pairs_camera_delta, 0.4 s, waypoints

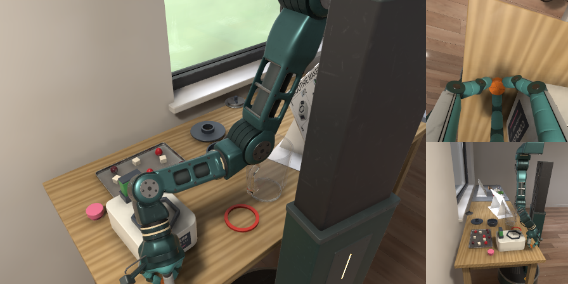R -107 321 771, 2 81 59, -38 -54 75, 21, tips 0 -19 152, 17 10 151, -17 10 152. Base. Camera 742, -2 -81 -59

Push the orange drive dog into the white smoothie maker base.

position x=-5 y=-72 z=-39 rotation rx=-0.2 ry=+3.3 rz=+3.1 grip=-15 thumb thumb_x=+0 thumb_y=+11 thumb_z=-5 index index_x=-14 index_y=-8 index_z=-8 middle middle_x=+15 middle_y=-9 middle_z=-8 | base forward=+0 left=+0 turn_left=+0.0
